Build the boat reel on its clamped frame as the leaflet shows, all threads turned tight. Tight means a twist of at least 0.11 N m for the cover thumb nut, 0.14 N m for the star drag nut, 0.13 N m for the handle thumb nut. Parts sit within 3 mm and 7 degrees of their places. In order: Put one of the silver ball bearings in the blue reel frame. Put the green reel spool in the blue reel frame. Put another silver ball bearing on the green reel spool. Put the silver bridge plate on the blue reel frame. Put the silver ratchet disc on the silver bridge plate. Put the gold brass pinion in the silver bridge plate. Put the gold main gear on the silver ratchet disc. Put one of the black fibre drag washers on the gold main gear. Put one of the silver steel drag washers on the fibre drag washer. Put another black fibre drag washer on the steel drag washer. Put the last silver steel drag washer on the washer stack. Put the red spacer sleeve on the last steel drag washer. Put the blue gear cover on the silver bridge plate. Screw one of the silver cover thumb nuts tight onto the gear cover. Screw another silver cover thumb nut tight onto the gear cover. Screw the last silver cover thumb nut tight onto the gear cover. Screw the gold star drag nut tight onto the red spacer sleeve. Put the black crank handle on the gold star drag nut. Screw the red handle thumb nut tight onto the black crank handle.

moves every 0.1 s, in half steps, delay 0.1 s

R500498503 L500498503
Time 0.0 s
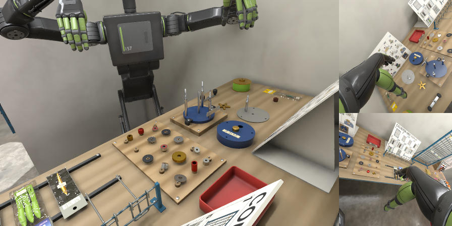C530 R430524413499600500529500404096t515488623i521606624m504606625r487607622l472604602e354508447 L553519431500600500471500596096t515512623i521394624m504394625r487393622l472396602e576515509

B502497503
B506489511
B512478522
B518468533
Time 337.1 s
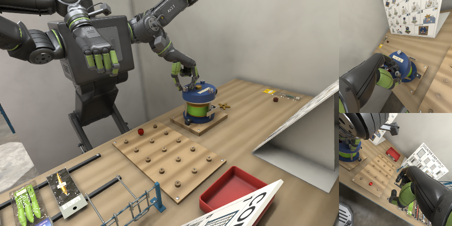C530 R452544385500600500572500431014t518527606i518567608m506543574r490540566l478539560e366486368 L510565410501600500402501481019t515470624i524436625m506436625r490460566l479461559e519492467

L500498500500512500500
L498498501500524500500i500503500m500505500
L500498503500538500500t500496500i500504500m500504500
L502498503501566502500t500501500
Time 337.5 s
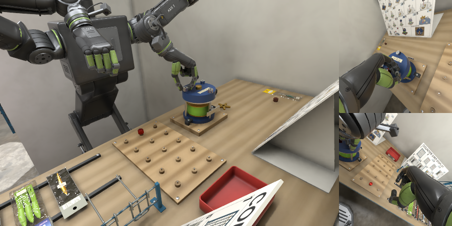C530 R452544385500600500572500431014t518527606i518567608m506543574r490540566l478539560e366486368 L510565409501600500400501490013t515467624i524439625m506440625r490460566l479461559e520492469

L502498503501592502500t500498499i499500500m500501499e541508577
L502498503500604500500t500492497i499501499m500502498r500500498l500500499
L501498504500606500500t501486495i499504498m500504497r500500497l500500497e542522598
L502498503500606500500t501484495i499507498m500505498
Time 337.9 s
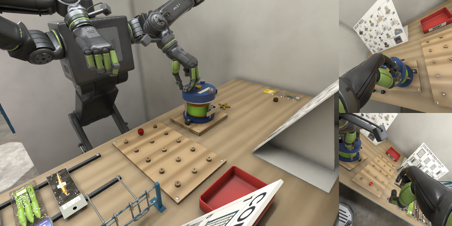C530 R452544386500600500572500431014t518527606i518567608m506543574r490540566l478539560e366486368 L510565410500600501414500550011t516467624i524439625m506442624r490460566l479461559e528494484

L504498502500602500500t500486496r500500497l501500497e528526586
L504498502498590501500r500500497
L503498500498578501500t499488496i498508497l500500498e512520543
L503500500500572500500r500500497l500500498
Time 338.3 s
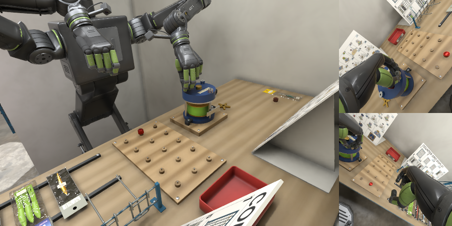C530 R452544386500600500572500431014t518527606i518567608m506543574r490540566l478539560e366486368 L510565410500600500471500596009t516464623i524439625m506442624r491460562l479460556e534499501

L501500502500568500500
L501500502501568502500r500499497l500499498e510530503
L501500502501568502500
L501500502501572502500
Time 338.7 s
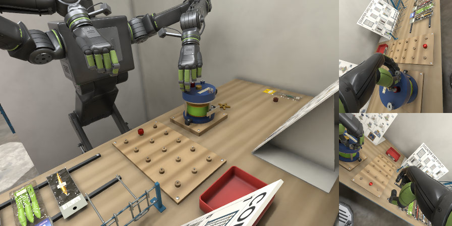C530 R452544386500600500572500431014t518527606i518567608m506543574r490540566l478539560e366486368 L510565409501600499524500597009t516464623i523439625m506442624r491460559l479460553e536505505

L501500502501580502500r499499499l500499498
L500502503504588502500
L498502501504598502500e495530425
L498502501504604502500t498489496r500499499
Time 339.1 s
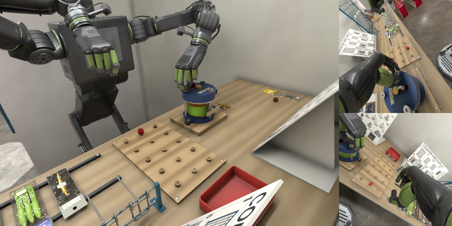C530 R452544386500600500572500431014t518527606i518567608m506543574r490540566l478539560e366486368 L511564409501600499574500567009t516463623i524438625m506442625r490459557l478459551e538514497

L497502502503608500500
L498502504503610500500e467512400
L496500505503608500500
L496500505504596499500
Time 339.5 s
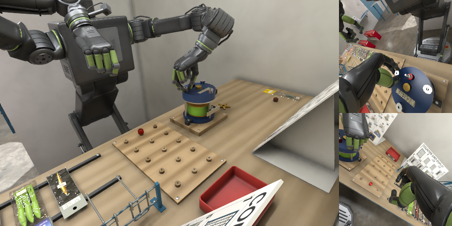C530 R452544385500600500572500431014t518527606i518567608m506543574r490540566l478539560e366486368 L511565408501600498600499495009t515464623i523439625m506441625r490458556l478459551e533518478

L498500504506554501500
L499500506503518500500
hold
hold
